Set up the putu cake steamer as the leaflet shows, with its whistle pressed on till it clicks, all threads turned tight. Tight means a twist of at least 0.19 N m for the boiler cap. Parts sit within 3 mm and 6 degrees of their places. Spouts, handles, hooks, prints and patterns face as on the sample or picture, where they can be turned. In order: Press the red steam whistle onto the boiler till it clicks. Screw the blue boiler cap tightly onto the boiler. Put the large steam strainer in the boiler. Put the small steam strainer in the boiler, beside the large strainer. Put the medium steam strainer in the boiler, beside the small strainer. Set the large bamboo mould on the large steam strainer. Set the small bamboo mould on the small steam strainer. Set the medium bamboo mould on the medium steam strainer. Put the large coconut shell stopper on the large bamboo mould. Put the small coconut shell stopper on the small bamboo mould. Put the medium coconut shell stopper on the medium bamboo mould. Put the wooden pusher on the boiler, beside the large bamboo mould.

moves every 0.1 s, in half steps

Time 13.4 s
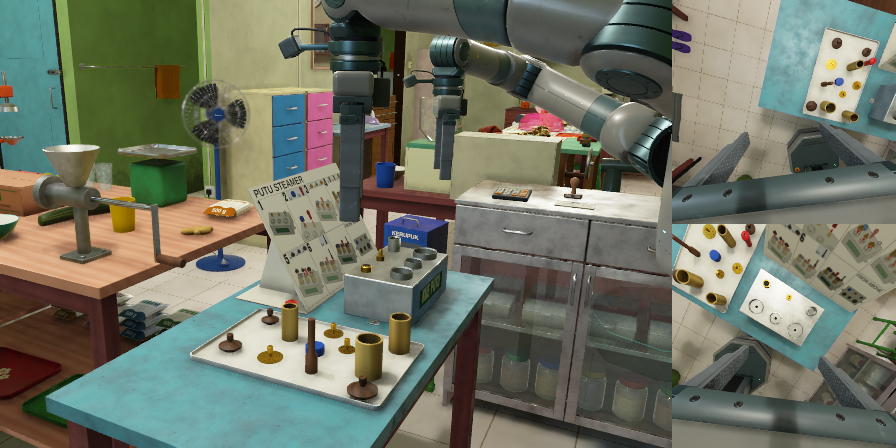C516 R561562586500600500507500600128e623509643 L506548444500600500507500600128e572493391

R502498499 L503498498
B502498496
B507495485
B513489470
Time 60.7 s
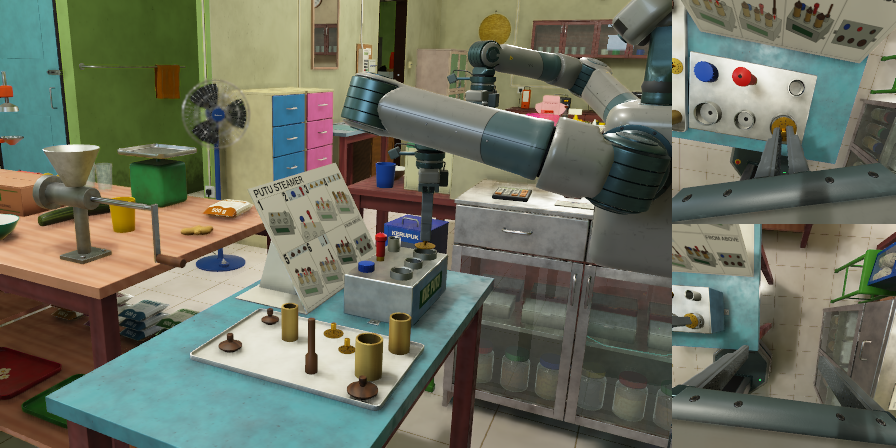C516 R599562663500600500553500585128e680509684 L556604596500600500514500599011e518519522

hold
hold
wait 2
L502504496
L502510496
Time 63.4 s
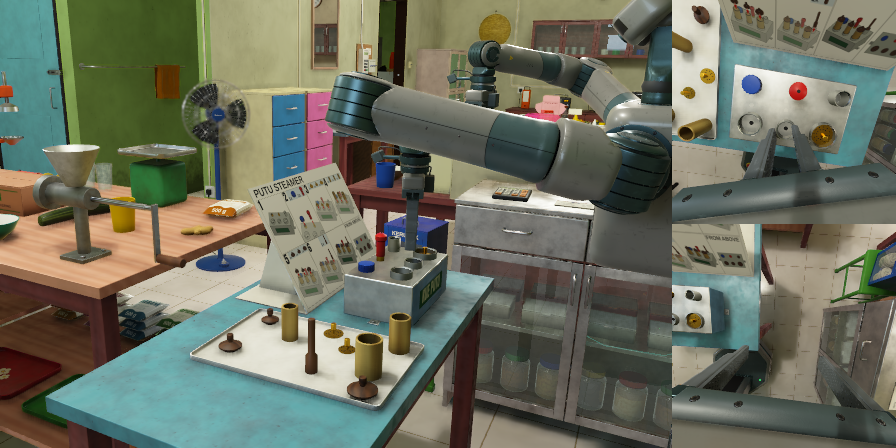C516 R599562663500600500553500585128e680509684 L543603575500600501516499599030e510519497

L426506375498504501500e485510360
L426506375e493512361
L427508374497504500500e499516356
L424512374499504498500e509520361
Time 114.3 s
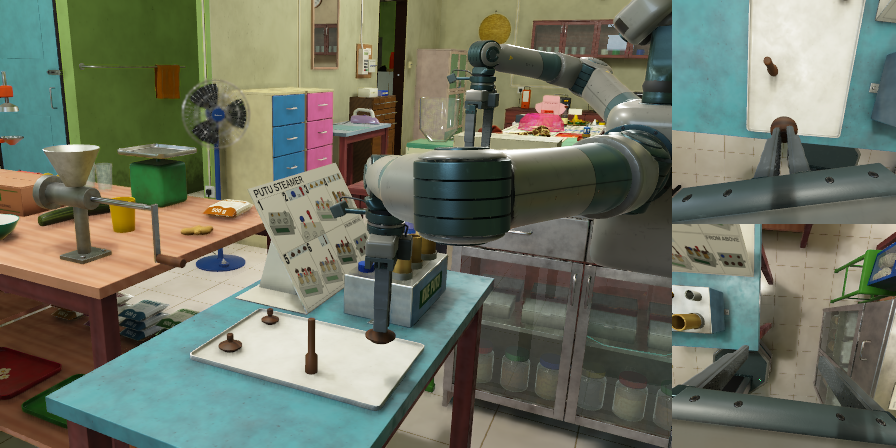C516 R599562663500600500553500585128e680509684 L523612493499600500522500598012e533534409

L575446609
L576452613
L577456615e429444637
L577460615e438438648
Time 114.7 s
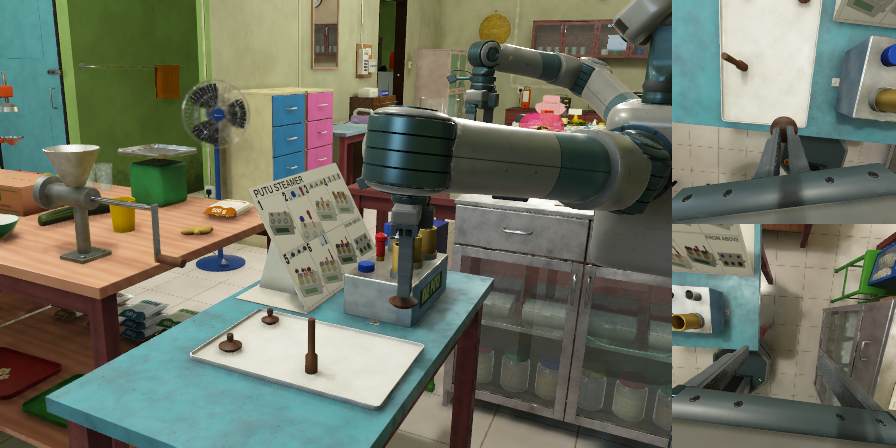C516 R599562663500600500553500585128e680509684 L535604511499600499522501598012e521525429

L575460616e448436657
L574462617
L572460619
L568462622e479450661
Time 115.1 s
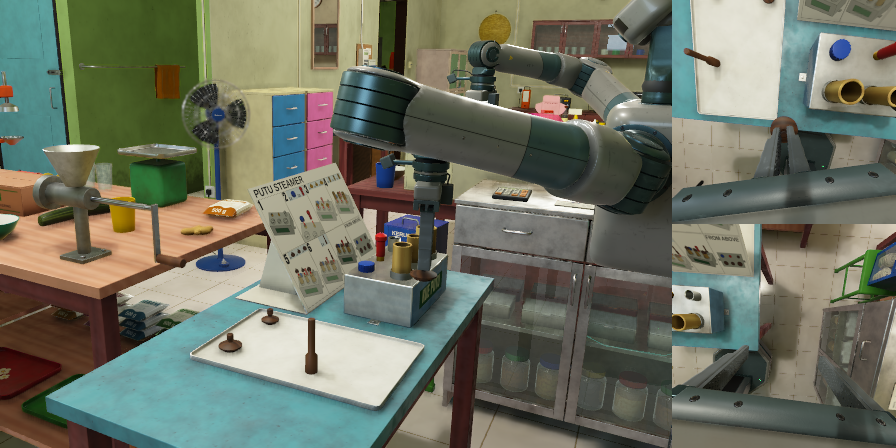C516 R599562663500600500553500585128e680509684 L546598531499600499522501598012e513515455

L562460624e490452660
L554460625e502456656
L548460627e510462647
L540462629e517468639
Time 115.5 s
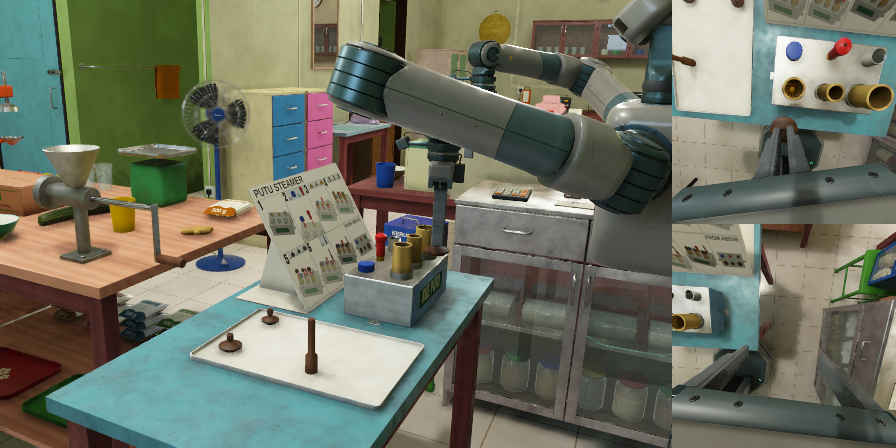C516 R599562663500600500553500585128e680509684 L555591551500600499522501598012e512506481

L529460632e524474631
L516462635e525484623
L502464636e527490613
L491474634e528498607
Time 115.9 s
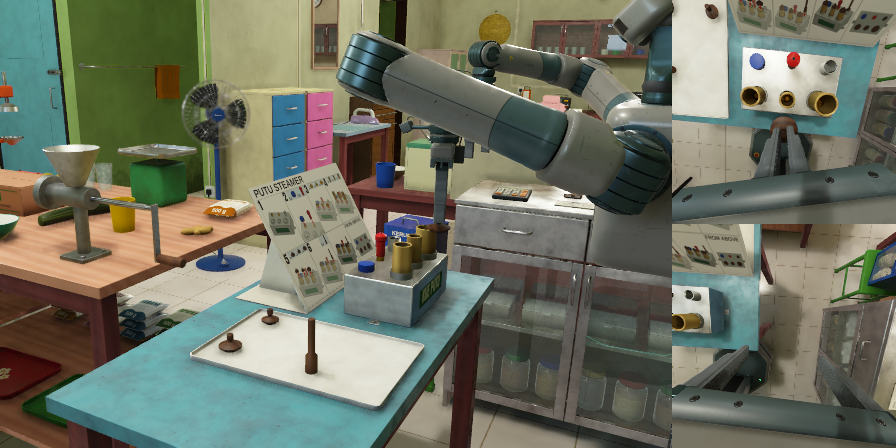C516 R599562663500600500553500585128e680509684 L559585574500600499522501598012e516503503

L485486631
L486504612
L488526583
L493532549
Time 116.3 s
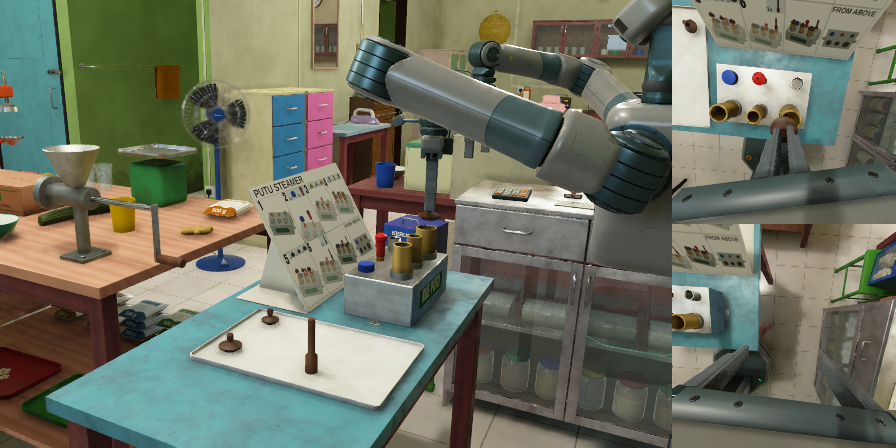C516 R599562663500600500553500585128e680509684 L557585594500600499522501598012e520505518

L496524521
hold
hold
hold
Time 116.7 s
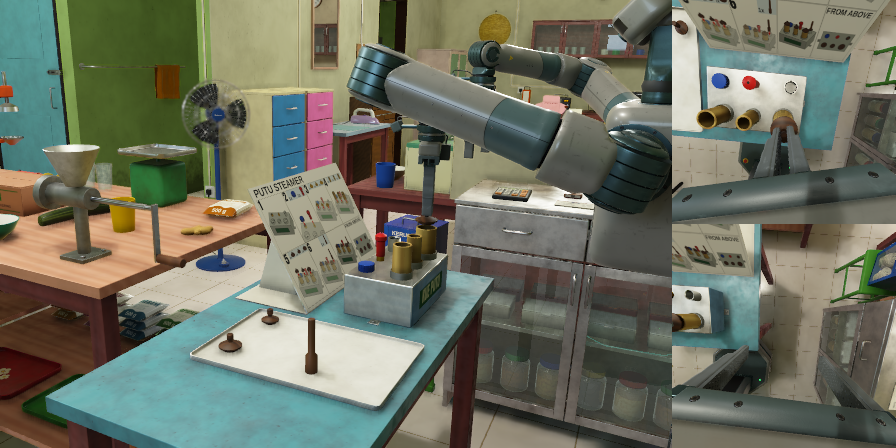C516 R599562663500600500553500585128e680509684 L556588597500600500522500598012e520507521

hold
hold
L499498496
L499498493
hold
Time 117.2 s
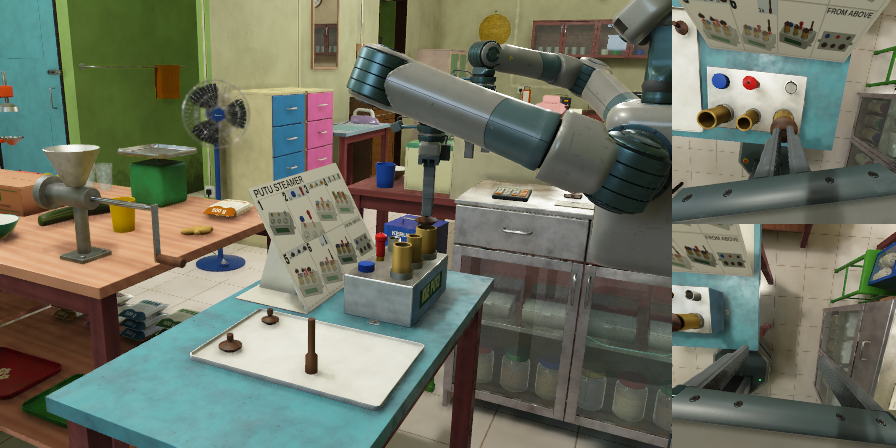C516 R599562663500600500553500585128e680509684 L556588596500600500522500598012e520507520

hold
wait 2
L500504497
L502512496
L502520496
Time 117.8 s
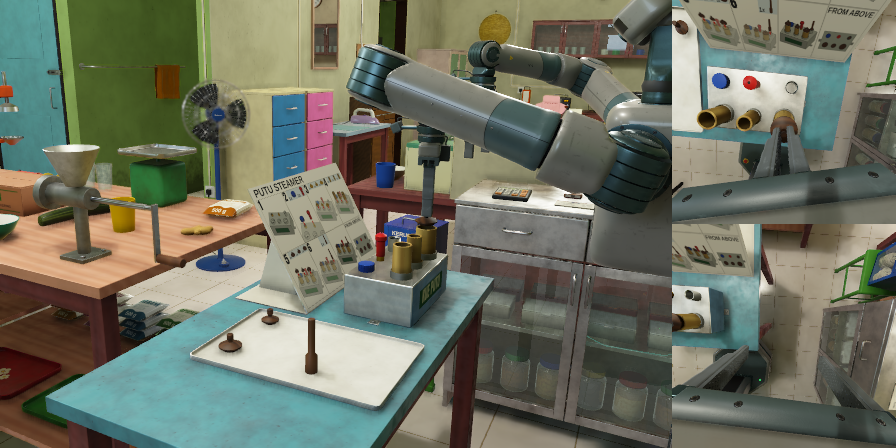C516 R599562663500600500553500585128e680509684 L556589596500600500522500598012e520507520

L502524496
L500518497
hold
hold
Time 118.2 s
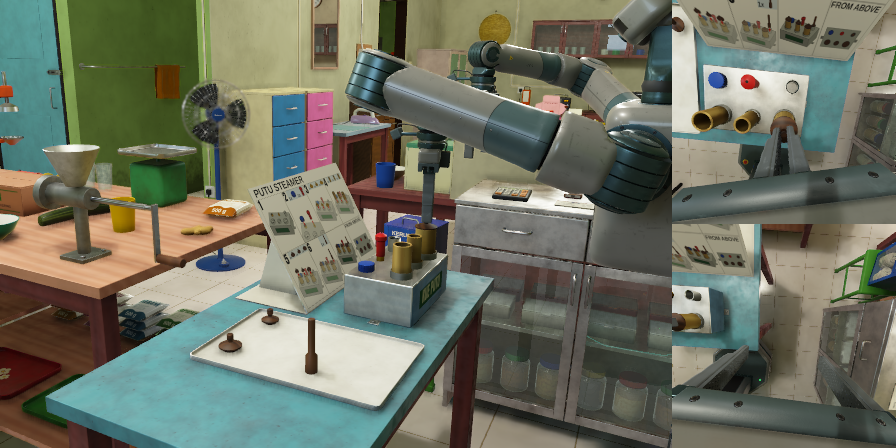C516 R599562663500600500553500585128e680509684 L556592596500600500522500598012e520509521

hold
L502500499500500500518
hold
hold
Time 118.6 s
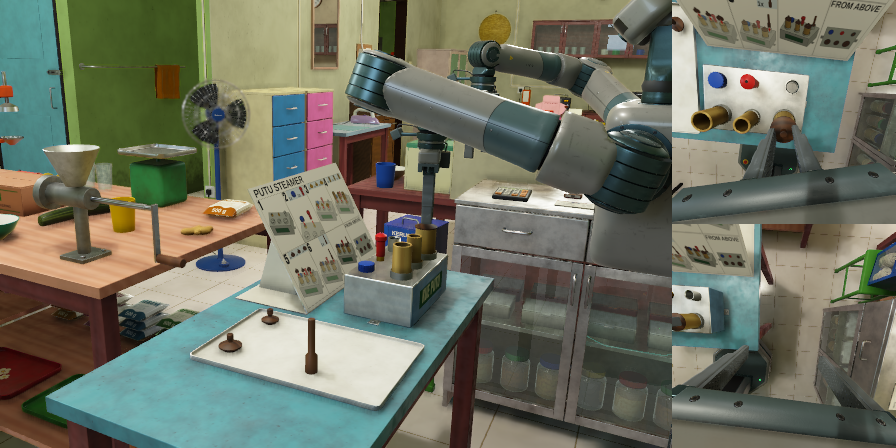C516 R599562663500600500553500585128e680509684 L556593596500600499522501598030e520509521

hold
L499486496
L498462494500498500500
L476446483500492500500e499472473
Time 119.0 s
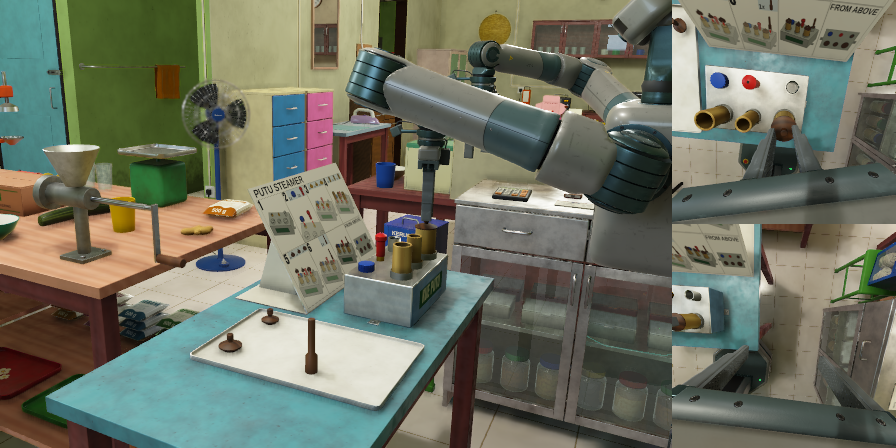C516 R599562663500600500553500585128e680509684 L556591596500600499522501598030e520508520

L443444466500484500500e488472446
L411454448500478500500e478480420
L390470436500474500500
L380482431500470500500
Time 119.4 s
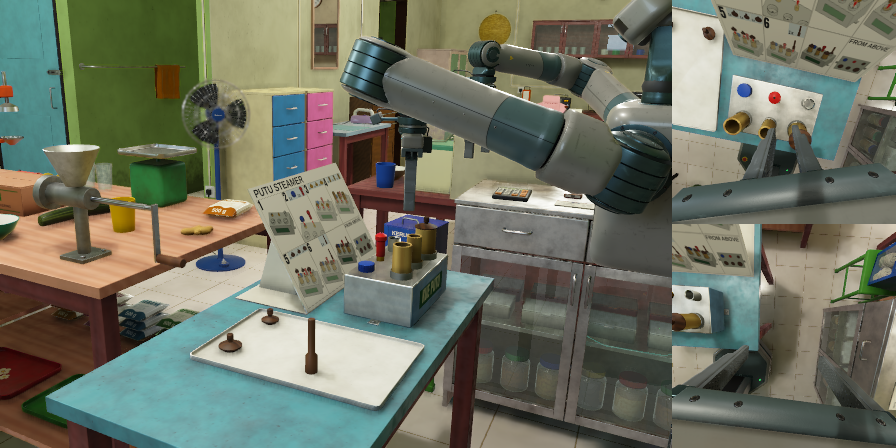C516 R599562663500600500553500585128e680509684 L541583588500600500509500600030e517504509

L377488431500468500500
L379492432500466500500
L380494431500466500500e483510420
L379494429500464503500
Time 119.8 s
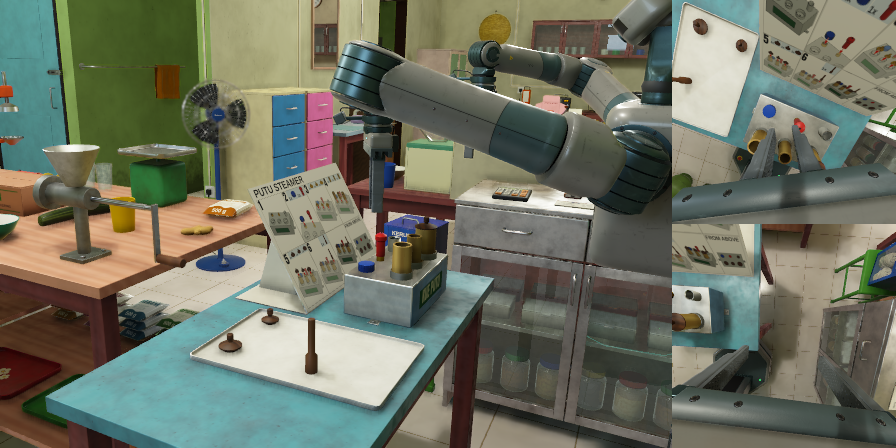C516 R599562663500600500553500585128e680509684 L521582577501600500490500599030e513506494

L378492428500464503500
L376494429500462503500
L377496431500462500500
L377504431500462500500e493516452
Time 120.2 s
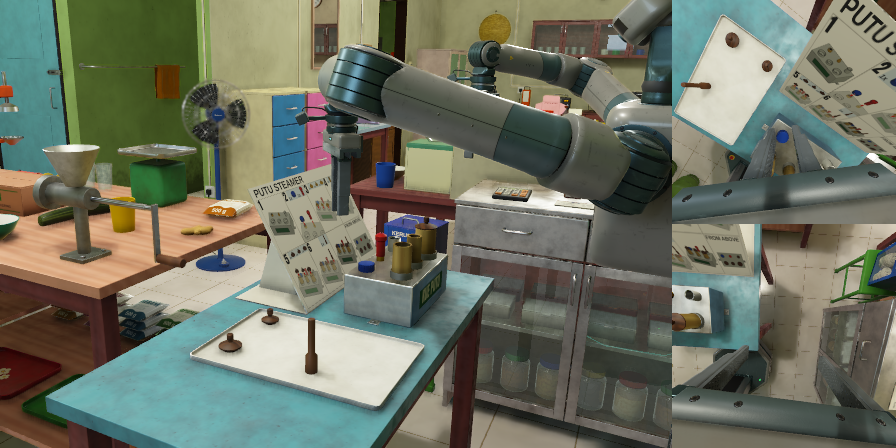C516 R599562663500600500553500585128e680509684 L503581567500600500471500596030e512508483

L380512431500462500500
L383528431500462503500
L388544435500462503500
L396564442500462503500
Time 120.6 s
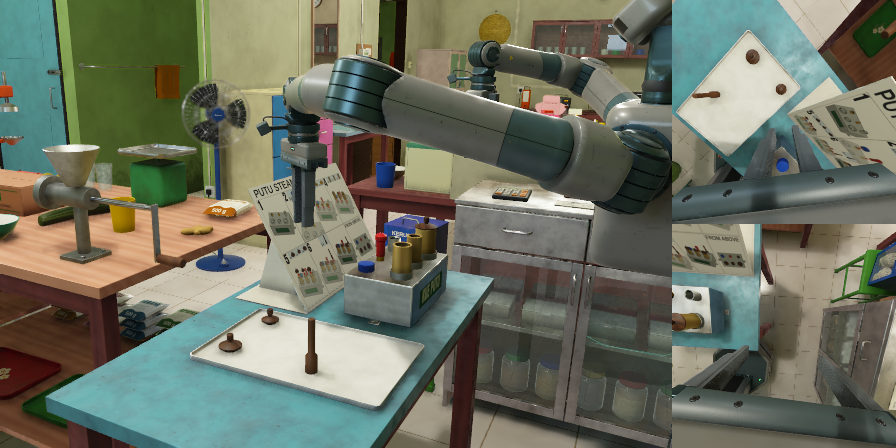C516 R599562663500600500553500585128e680509684 L482586555501600500449500586030e510512476

L408584447498464501500
L424600455500466500500
L442616464500468503500e488560501
L458626475500468503500e491562505
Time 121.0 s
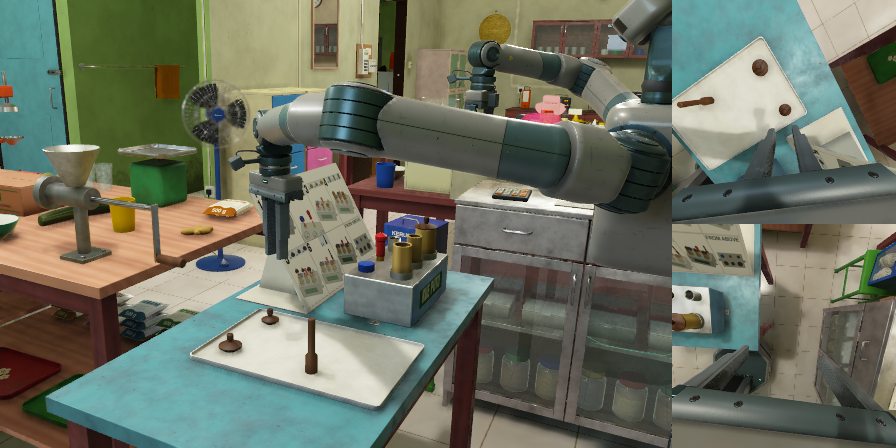C516 R599562663500600500553500585128e680509684 L469603548501600500433501574030e508521474

L471632482500470503500e489566516
L484624489501474502500e491566515
L492606493501480502500e494554515
L499574496501486502500e496540511
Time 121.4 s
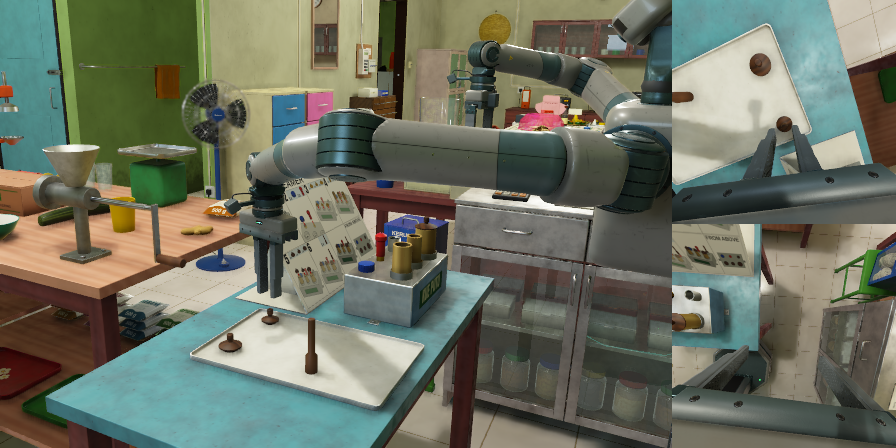C516 R599562663500600500553500585128e680509684 L466623547500600500423501564030e507531475

L500540497
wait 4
L502498499
hold
L503498500
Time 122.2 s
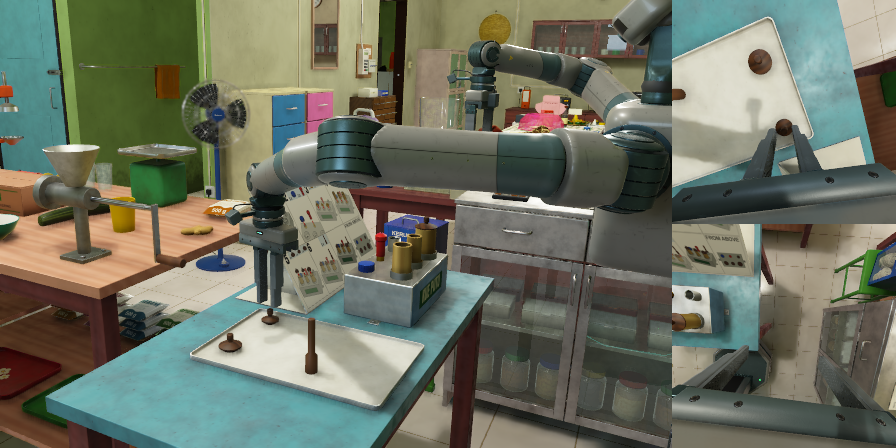C516 R599562663500600500553500585128e680509684 L466627547500600500422500562030e507534476

hold
hold
L504510502
L505524504
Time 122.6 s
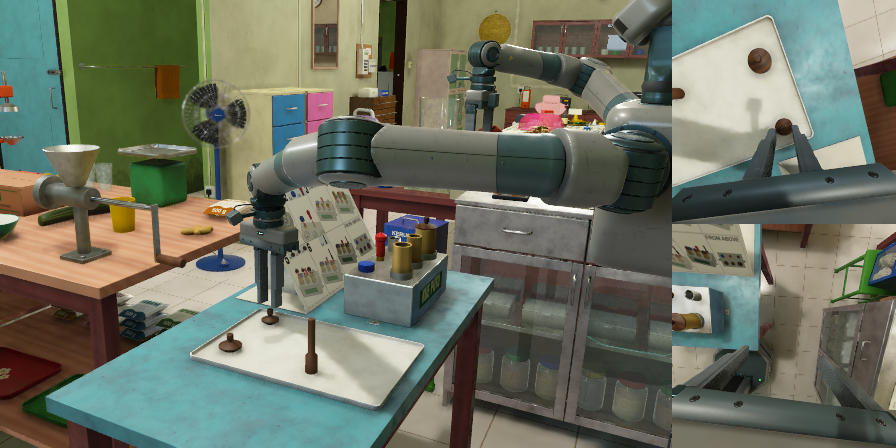C516 R599562663500600500553500585128e680509684 L466627547500600500422500562030e507534476

L504532502
L503532500
L502522499
hold
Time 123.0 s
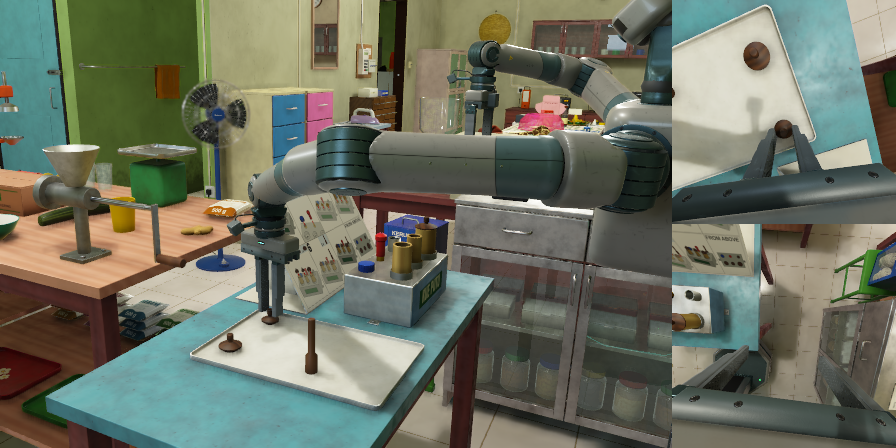C516 R599562663500600500553500585128e680509684 L467632548500600500422500562030e507537477

hold
hold
L502498499500500500478
hold
hold
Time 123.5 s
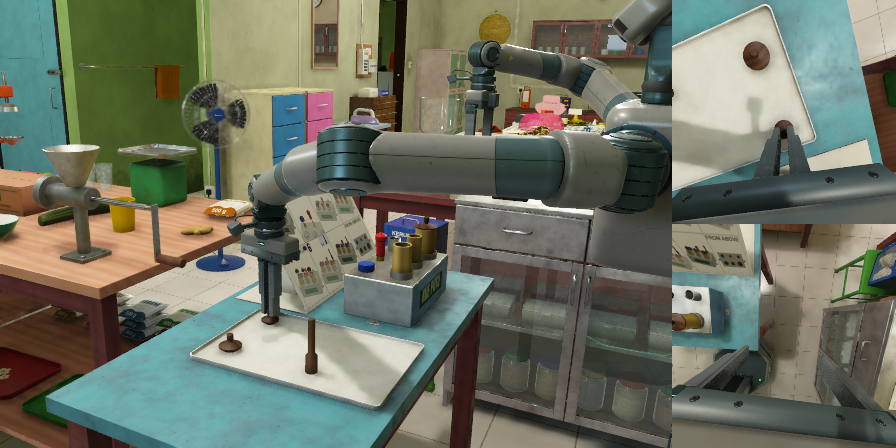C516 R599562663500600500553500585128e680509684 L467633548500600500422500562012e506537477

hold
L503496498
L503480498
L502460499
L502428499
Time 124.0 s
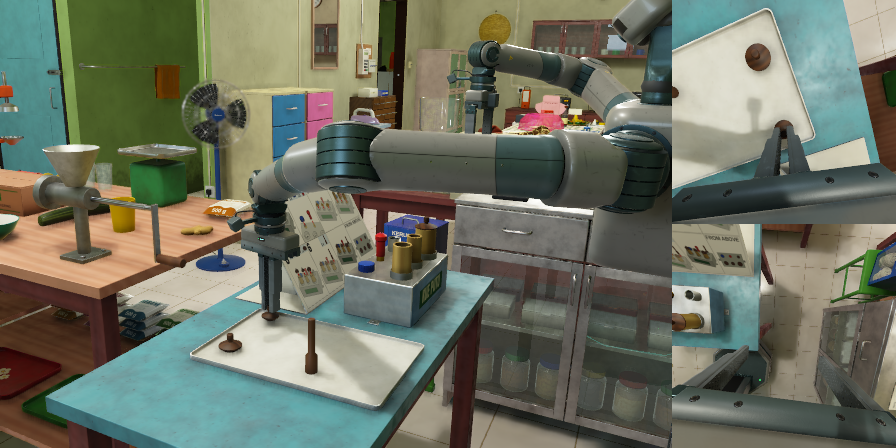C516 R599562663500600500553500585128e680509684 L467629548500600500422500562012e507536477

L506402498500502500500
L513380497500508500500
L522368498500516500500e509434485
L535366496499526498500e512430483
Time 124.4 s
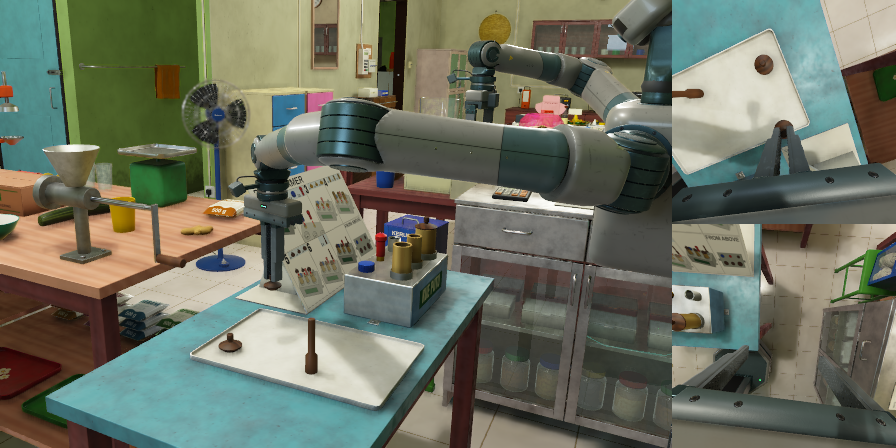C516 R599562663500600500553500585128e680509684 L469610548500600500425500567012e508527473

L550374496499534498500
L578396495499538498500
L602422497499542498500
L621446505499544498500
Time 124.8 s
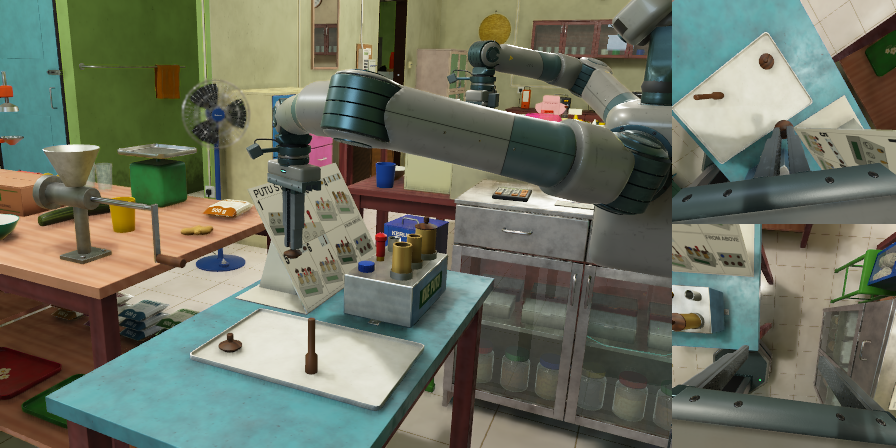C516 R599562663500600500553500585128e680509684 L479595547500600500439500579012e510517468

L629462516499546498500
L633470531500548497500e506474511
L632474542500550497500e504474528
L629474552500550497500e503472543
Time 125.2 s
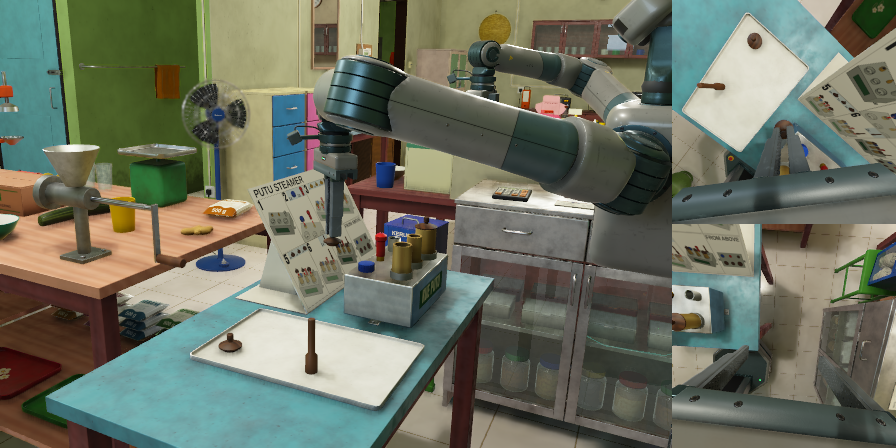C516 R599562663500600500553500585128e680509684 L502589553500600500466500594012e511512468

L627474558500550500500
L624476561500548500500
L622476565500546500500
L620478566500544497500
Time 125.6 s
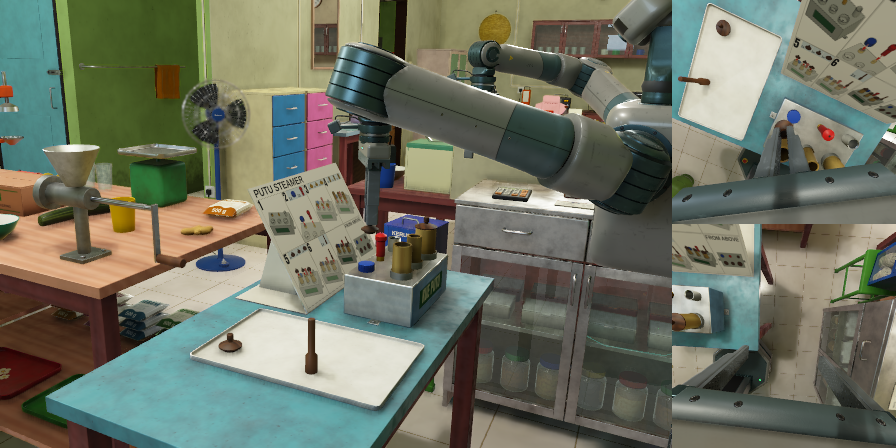C516 R599562663500600500553500585128e680509684 L522585563499600499493500600012e512508478

L621482568500544497500e510480591
L619492567500540497500e513484594
L610504564502536499500e514492596
L587522549502528499500e510504578
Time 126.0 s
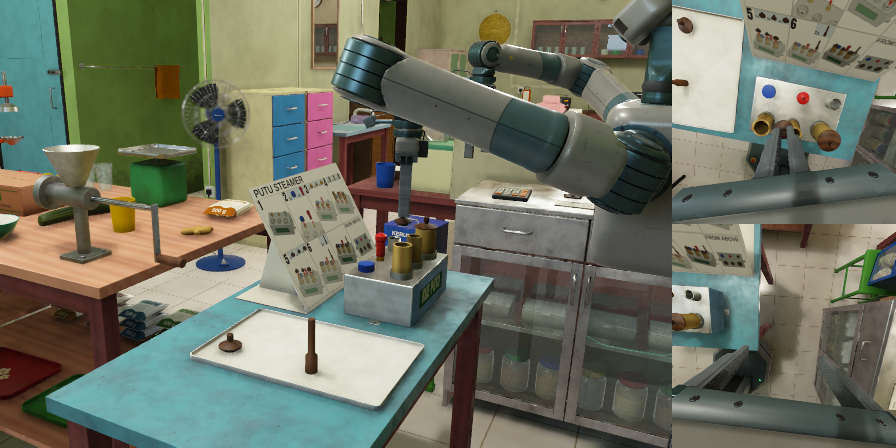C516 R599562663500600500553500585128e680509684 L541584575500600499515501599012e514505493

L559534530502520499500
L531530514502512499500
hold
hold
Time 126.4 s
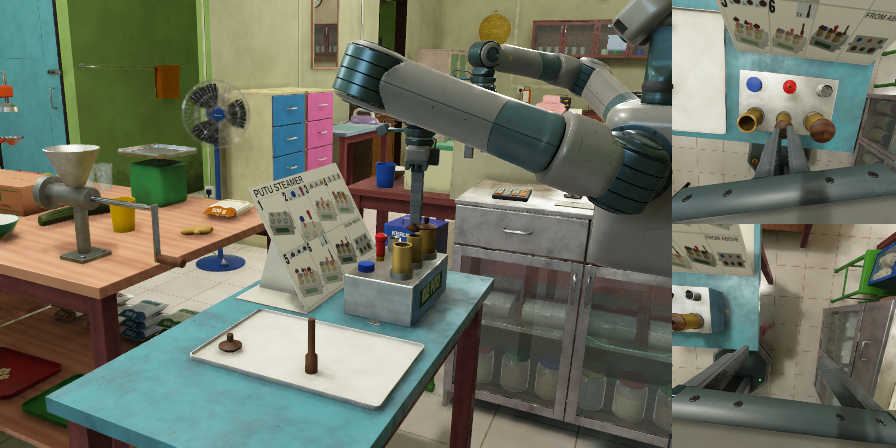C516 R599562663500600500553500585128e680509684 L546588578500600500522500598012e514506500

hold
hold
hold
L502504496
L502512496
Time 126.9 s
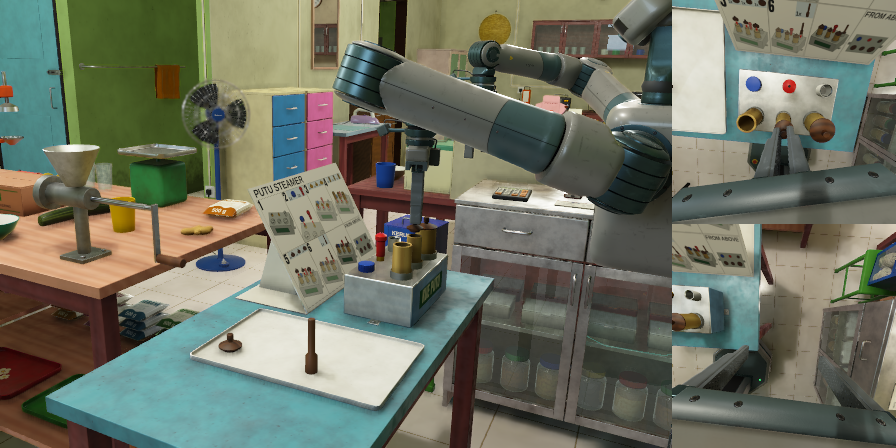C516 R599562663500600500553500585128e680509684 L547589578500600500522500598012e514506500

L502520496
L502524496
L502518496
hold
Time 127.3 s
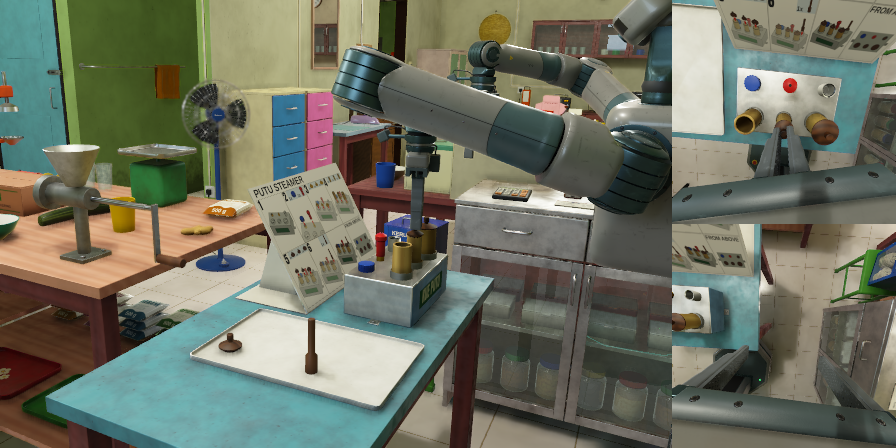C516 R599562663500600500553500585128e680509684 L547592577500600500522500598012e514509501

L502502499
hold
hold
L500500497500500500519
hold
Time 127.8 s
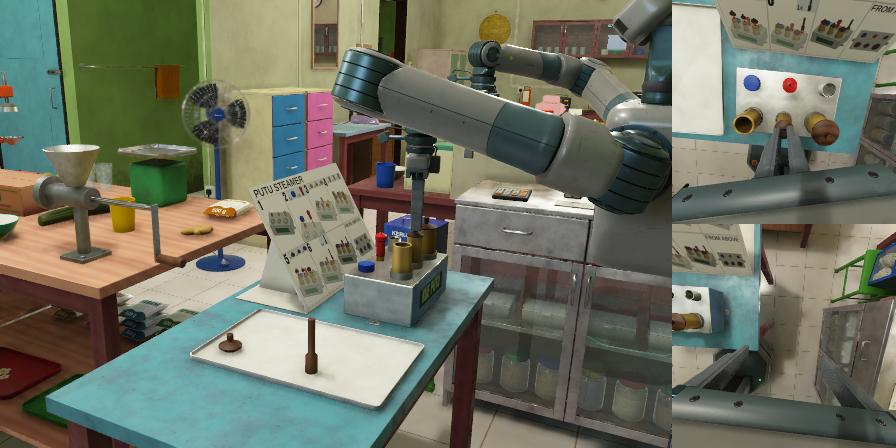C516 R599562663500600500553500585128e680509684 L547593578500600500522500598017e514509501

hold
hold
L500484497
L498462497
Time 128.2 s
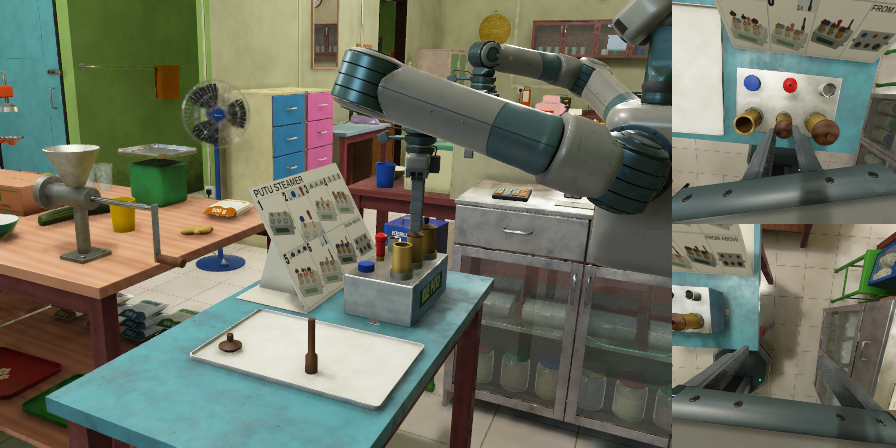C516 R599562663500600500553500585128e680509684 L547592578500600500522500598031e514509501

L478448484
L446452463
L414474442e487502419
L395500430e483518407
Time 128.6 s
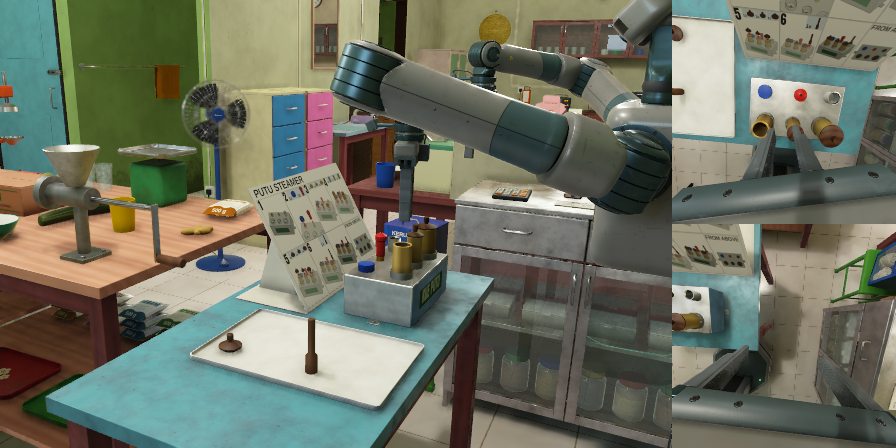C516 R599562663500600500553500585128e680509684 L538585572500600500522500598031e513507493

L387522423
L387538423
L388546425
L389548426
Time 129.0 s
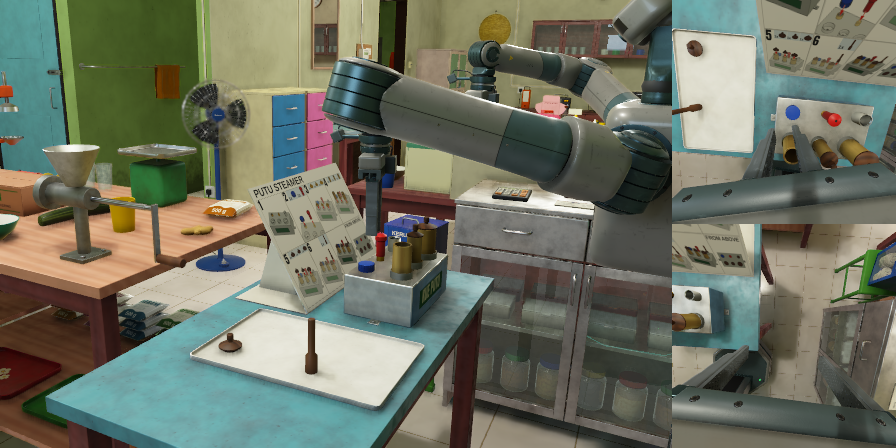C516 R599562663500600500553500585128e680509684 L519591560501600500522500598031e510513477

L388550425e495542428
L388550425e497540434
L388550428e499538440
L388550428e499540447
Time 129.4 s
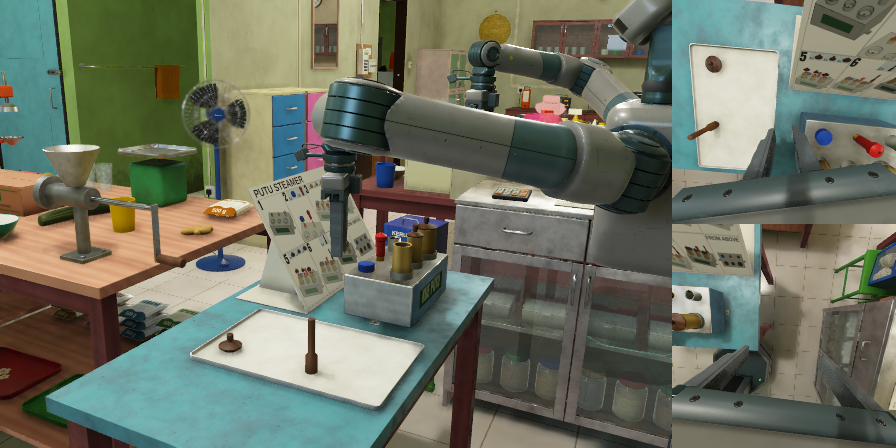C516 R599562663500600500553500585128e680509684 L500600548501600500522500598031e510520465

L389550426e500540454
L389550426e500538462
L389550426e501534469
L388550425
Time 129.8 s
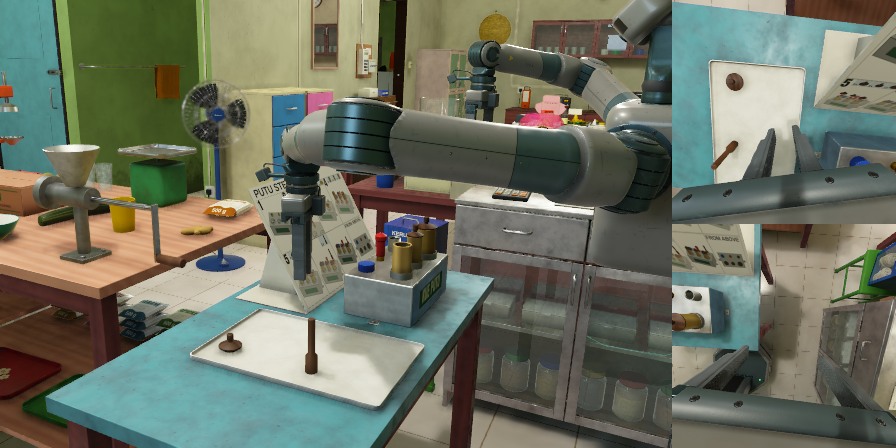C516 R599562663500600500553500585128e680509684 L484607538501600500522500598031e510526458

L388550428
L389550426
L389550426
L391552428
